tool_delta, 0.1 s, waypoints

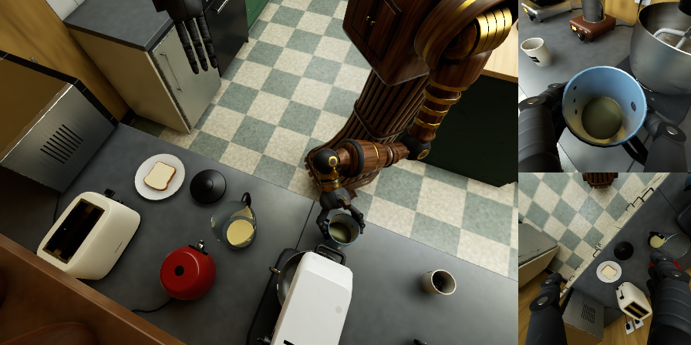R -181 439 554, 0 100 0, 35 0 -94, 126, tips 0 -75 145, 23 74 147, 0 74 147, -23 74 147. L 214 838 174, 24 59 -77, -96 4 -26, 85, tips 0 50 145, 23 -49 147, 0 -52 147, -23 -51 147. Camera 974, -5 91 42, 100 6 0

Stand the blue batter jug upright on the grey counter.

R500499500 L464481537502503493485t500469495i500517499m500520499r500517499
